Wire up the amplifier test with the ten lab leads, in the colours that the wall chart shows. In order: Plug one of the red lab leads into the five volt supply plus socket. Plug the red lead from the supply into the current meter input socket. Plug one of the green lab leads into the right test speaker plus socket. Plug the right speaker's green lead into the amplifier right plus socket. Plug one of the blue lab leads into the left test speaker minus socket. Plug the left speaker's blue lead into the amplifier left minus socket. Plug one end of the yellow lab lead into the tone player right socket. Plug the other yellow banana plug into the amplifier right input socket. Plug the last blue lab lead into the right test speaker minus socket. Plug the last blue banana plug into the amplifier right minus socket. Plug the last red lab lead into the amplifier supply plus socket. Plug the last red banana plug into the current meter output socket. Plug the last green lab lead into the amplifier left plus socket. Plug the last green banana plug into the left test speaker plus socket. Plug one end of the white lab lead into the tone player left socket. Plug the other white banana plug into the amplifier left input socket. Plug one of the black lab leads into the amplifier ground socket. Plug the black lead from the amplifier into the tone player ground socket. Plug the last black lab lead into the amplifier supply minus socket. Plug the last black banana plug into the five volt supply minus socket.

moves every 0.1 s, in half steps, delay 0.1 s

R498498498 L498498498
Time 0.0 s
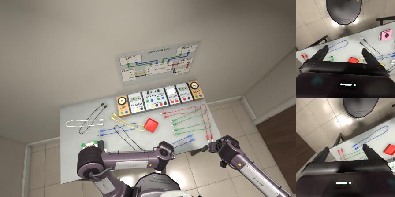C563 R597759292500600500401500515110e632677225 L522763287500600500401500515110e449668268

R498496498 L498496498
R498488498e499488504 L498488498e502490502
R498478498e499478504 L498478498e502478502
R498468498e499468504 L498470498e502468502
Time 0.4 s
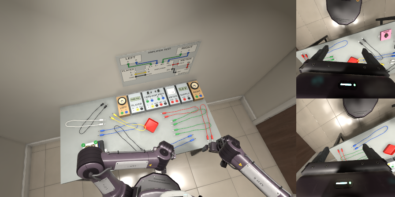C563 R597757292500600500401500515110e632677225 L522761287500600500401500515110e448667268

R496460497e497462504 L498462498e502462500
R498452498e496456501 L498452498e500460498
R498450498e496456501 L498450498e498460498
R498456498e497458504 L498456500e500460500
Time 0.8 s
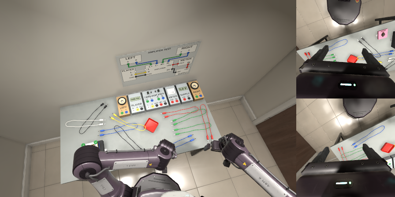C563 R597748292500600500401500515110e631668224 L522752287500600500401500515110e448659267

R498460498e499460504 L498462500e502460502
R498460498e499460504 L498462498e502460502
R498458500e497458504 L498458498e500460502
R498458498e497458504 L496456497e500460500
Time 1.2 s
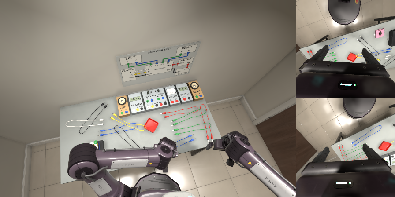C563 R597738292500600500401500515110e631659224 L522743287500600500401500515110e448650267

R498460498e499460504 L496460497e502460502
R498458498e499460504 L498460498e502460502
R498460498e499460504 L498462498e504460503
R498458498e497458504 L498460498e502460502
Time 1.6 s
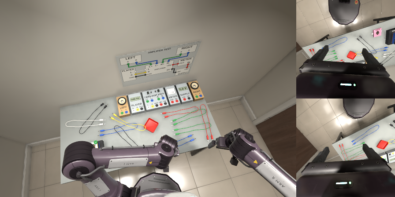C563 R597731292500600500401500515110e631650224 L522735287500600500401500515110e448641267

R498458498e497458504 L498458498e502460502
R496460497e499460504 L498460498e502460502
R496462497e499460504 L498462498e502460502
R498458498e497460504 L498460498e502460500
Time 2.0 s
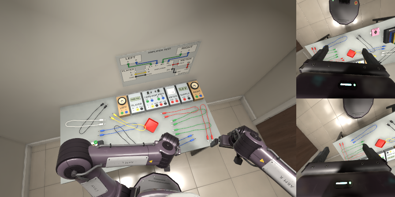C563 R597721292500600500401500515110e631641224 L522725287500600500401500515110e448632267

R498458498e499460504 L498460498e502462502
R498460498e499460504 L498460498e502462502
R498460498e499460504 L496460497e502460502
R498460498e499458504 L496460497e502460502
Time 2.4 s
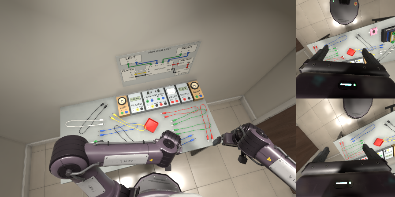C563 R597712292500600500401500515110e631633224 L522716287500600500401500515110e448624267

R498462498e499460506 L498462498e503460505
R498468498e501462506 L498468498e505462507
R496478497e501470506 L498478498e505470507
R496488497e501484506 L498490498e504484503
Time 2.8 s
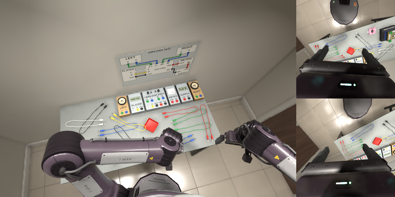C563 R597704292500600500401500515110e631624224 L522709287500600500401500515110e448615268

R498496498 Le502496500
hold
hold
hold
hold
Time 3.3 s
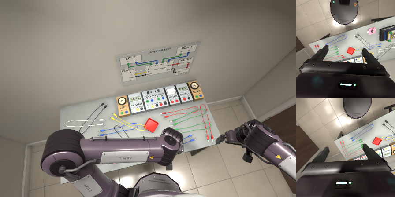C563 R597704292500600500401500515110e632622225 L522708287500600500401500515110e449613268

B502499499
B508498498
B516496495
B524494492
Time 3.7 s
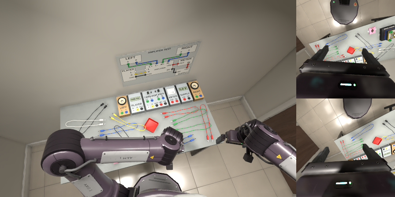C563 R598703293500600500401500515110e632622226 L522708287500600500401500515110e449613269

B532492490
B538490489
B542488488
B545488486
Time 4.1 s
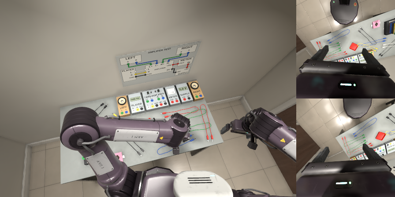C563 R606704304500600500402500518110e638622236 L530708301500600500402500518110e457613284

B548487485
B549487485
B548487485
B546488485
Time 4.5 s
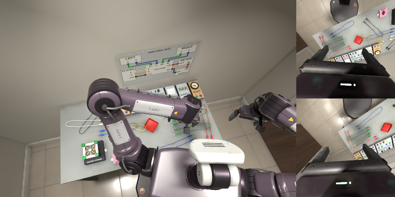C563 R621704322500600500403500523110e648622250 L545708323500600500403500523110e469613307

B544488486
B540489488
B535491490
B528493491
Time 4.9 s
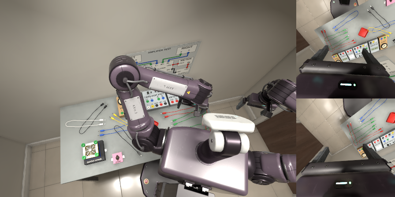C563 R634704336500600500404500527110e658622263 L558708340500600500404500527110e481613328

B521495493
B513497496
B506499499
hold
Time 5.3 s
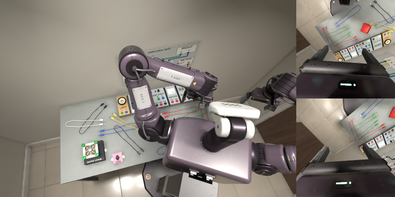C563 R639704342500600500404500529110e663622269 L563708347500600500404500529110e487613338

hold
hold
L500500502
hold
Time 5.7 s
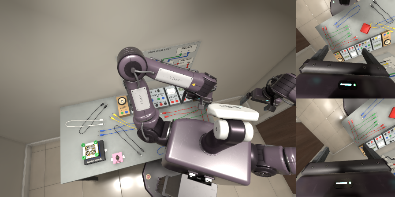C563 R638703341500600500404500529110e663622270 L563708346500600500404500529110e488613338

hold
hold
hold
hold
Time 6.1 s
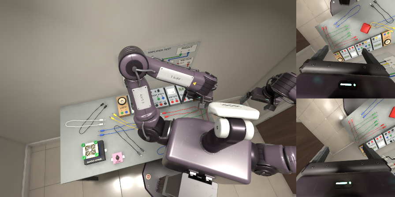C563 R639704342500600500404500529110e663622270 L563708347500600500404500529110e488613338

L498500498
L502500500498498498500
L506502503497496493500e493512517
R498500500 L509502505496496489500e488520526
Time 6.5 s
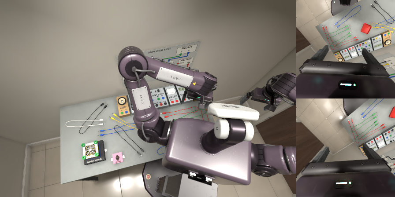C563 R639704342500600500404500529110e663622270 L564708347501600499404501528110e488613339

L513504508496494487500e485524534
L515504510494492485500e484532538
L516506513492488483500e477540543
L518508517492484483500e475548547
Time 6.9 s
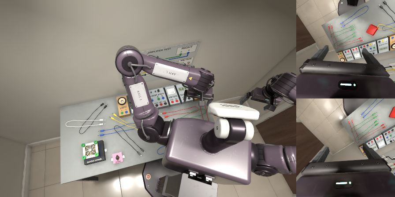C563 R639704342500600500404500529110e663622270 L567709349510599495403510523110e484618345

L517510523491480480500e471556548
L514512530489478478500e465564545
L508516538489474480500e461570543
L501522545489468482500e460576536
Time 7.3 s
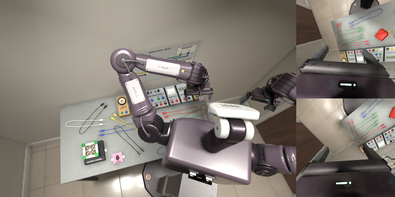C563 R639704342500600500404500529110e663622270 L571712356527596490404528505110e477631356

L492530551489464482500e455584530
L481538556490462484500e450588521
L469548558490458488500e452586509
L455558560489454494500e452582499
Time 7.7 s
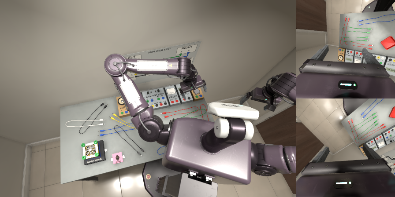C563 R639704342500600500404500529110e663622270 L569720368541591491411538476110e467649362

L440566560488452498500e451584491
L425576555490452502500e450580480
L410584547491452507500e450570468
L397588537490452511500e451560460
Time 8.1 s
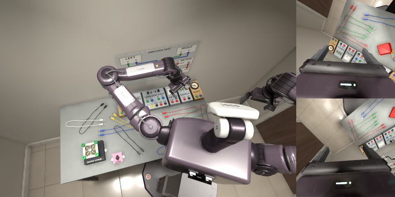C563 R638704342500600500404500529110e663622270 L555736381543590499426535442110e456667360

L387588525491454517500e456548459
L377586514491456521500e462536456
L374582503492460523500e465530450
L372574491494464523500e469520451
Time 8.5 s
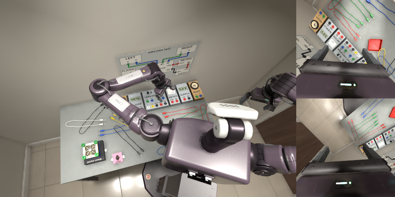C563 R638704342500600500404500529110e663623270 L529755387530595505448521417110e445678350

L373566481494466525500e475512454
L378554476494470525500e480506459
L387544473494474525500e481502463
L399534471494480523500
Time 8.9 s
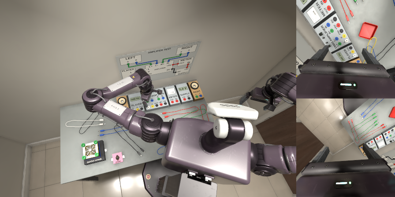C563 R638704342500600500404500529110e663622270 L501769383510599506467509406110e438681338

L413526471495484519500
L427518473495486518500
L445512478498490514500
L464506484499494510500
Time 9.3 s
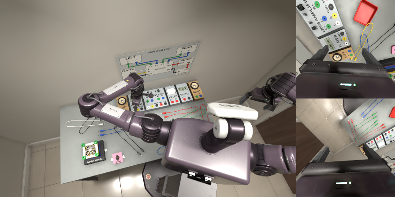C563 R638704342500600500404500529110e663622270 L483775378495600503478502403110e435680331

L481502491499496506500
L495500495
hold
hold
hold
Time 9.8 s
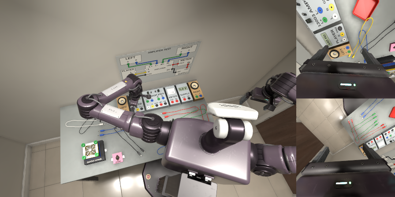C563 R638704342500600500404500529110e663622270 L479776377492600502480500402110e434679330

hold
L501496496
L501496494
hold
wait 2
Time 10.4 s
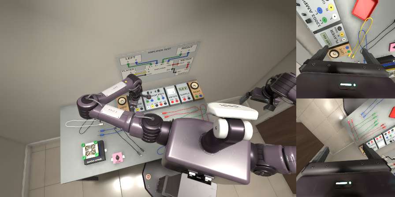C563 R638704342500600500404500529110e663622270 L479776376492600502480500402110e434679329

hold
R505500497500500502500
R509502497501500504500
R512506498503498507500
R516508498503498509500
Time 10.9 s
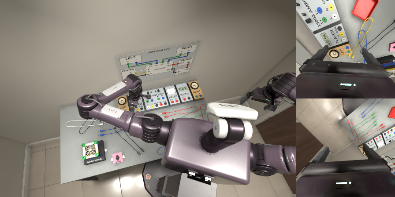C563 R639704342498600500404498528110e664623269 L479776376492600502480500402110e434679329

R521512497502498510500
R523516495504496513500 L502498498
R523522495506494517500
R523528495505494519500
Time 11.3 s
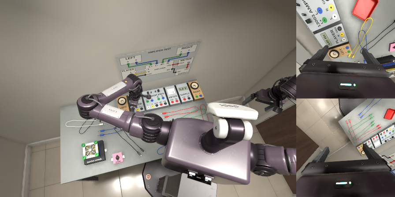C563 R643707342488599503404488526110e669628266 L479776376492600502480500402110e434679329

R523534493507494519500
R522540491509492522500
R518548491509490524500e537570481
R514556490509490524500
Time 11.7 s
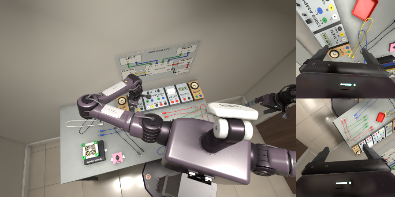C563 R648716341472596508406471519110e676640261 L479776376492600502480500402110e434679329

R504564486508488526500
R494568487510486528500
R482574487512486528500
R468580487514484528500e518606489
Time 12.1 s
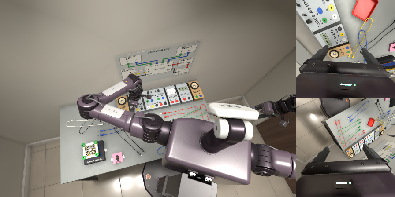C563 R648731339452587510413451507110e683658256 L479775376492600502480500402110e434679329

R454582485516482529500e511608494
R440582485516480529500e501602496 Le502502502
R429578489518480527500e494602501
R419570498520480525500
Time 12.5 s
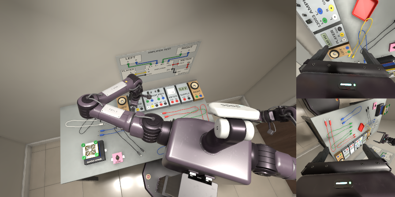C563 R637749337432572512427433488110e685681254 L479776376492600502480500402110e434679330

R416566508521482521500
R416558522522484515500
R422550537523488510500
R425542553523490506500
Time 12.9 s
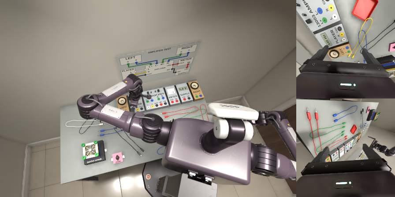C563 R618764341421559513440427467110e681704258 L479775376492600502480500402110e434679329

R430534564522490499500e459582560
R433528571523488493500e457572570
R432522573522488491500e458556577
R433514571520488489500e458544579
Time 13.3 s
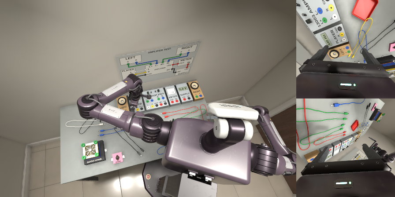C563 R603771356420558515443435449110e673722271 L479776376492600502480500402110e434679329

R433506567520486487500e456534578
R434502561518486487500e456524578
R435498553518486487500e458514575
R441494546519486485500e461508569
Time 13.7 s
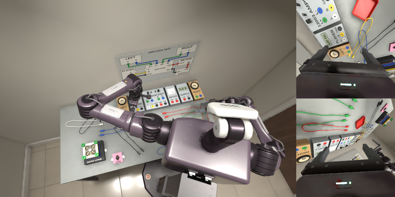C563 R588773371424563515444449435110e663730288 L479776377492600502480500402110e434679329

R445492540516486486500e462504563
R453490533514486488500e465498557
R460490526512488488500e468496550
R466490521512490490500
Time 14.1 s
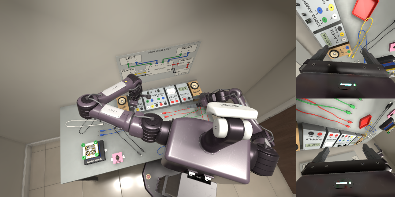C563 R576771380429569515448463423110e656731302 L479776377492600502480500402110e434679329

R473492516509492491500
R480494509507494493500
R487494504505496497500
hold
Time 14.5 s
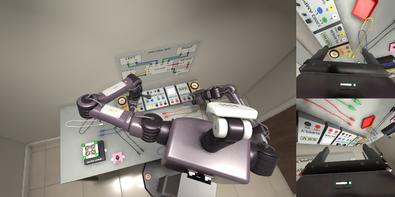C563 R570770384433572515450470419110e651730309 L479776377492600502480500402110e434679329

R500498498
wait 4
R503498496
R503498494
hold
hold
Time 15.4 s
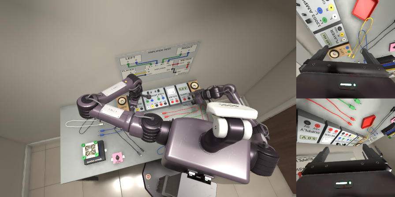C563 R570770384433573515450471418110e651729309 L479776377492600502480500402110e434679329

hold
R486512496505494497460e494494511 L500498502500498500460
R469528493507486493460e490490523 L497498510500494498460
R447544490507482491460e473496530 L495498518501492496460
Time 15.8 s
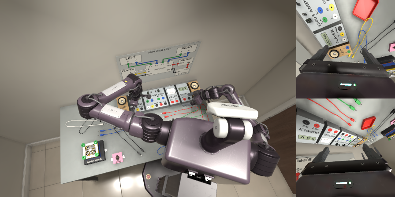C563 R569771384433573515452473417110e651729310 L479776377492600502481500402110e434679330

R429556485507478491500 L492498523499492496500
R414570481510474489500 L492498529499490496460
R408578480514472490460 L491498531499488496460
R414576481517470492460 L491498531499490496460
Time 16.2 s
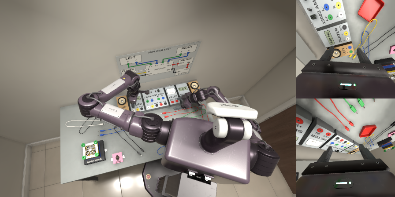C563 R550786381438578507467482407080e642730317 L477776383495600500489500401067e435680331

R432570484521472495460 L494496529501490496467
R455560487519476497468 L496496524501492496500
R474548488514482498500 L497498518501494496500
R487532492510488500500 L499498510500496498500
